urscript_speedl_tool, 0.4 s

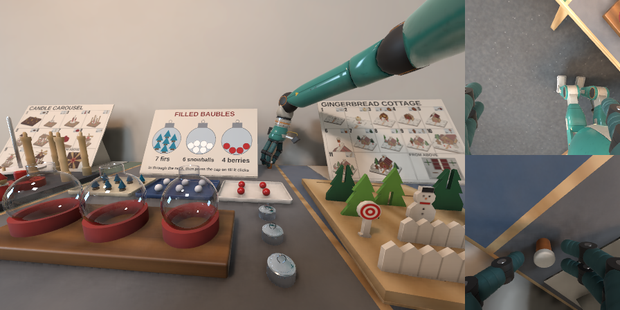R 155 138 624, -21 96 15, -68 -3 -73, 40, tips 0 -29 145, 12 28 147, -12 28 147. L -416 -129 -56, 0 100 0, 83 0 56, 126, tips 0 75 145, 12 -74 147, -12 -74 147. Base. Head -34 10. Camera 167, 0 18 98, 100 0 0

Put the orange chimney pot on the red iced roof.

speedl(in_tool([0.006, -0.001, 0.016, 0.00, 0.00, 0.00]), a=5) # right
rq_move(182) # right
set_thumb([0.000, 0.010, 0.000]) # right
set_index([0.000, -0.011, 0.000]) # right
set_middle([0.000, -0.010, 0.000]) # right
speedl(in_tool([0.000, 0.000, 0.000, 0.00, 0.00, 0.00]), a=5) # left
rq_move(0) # left
set_thumb([0.000, 0.000, 0.000]) # left
set_index([0.000, 0.000, 0.000]) # left
set_middle([0.000, 0.000, 0.000]) # left
set_base([0.000, 0.000, 0.000])
set_head([0.00, 0.00])
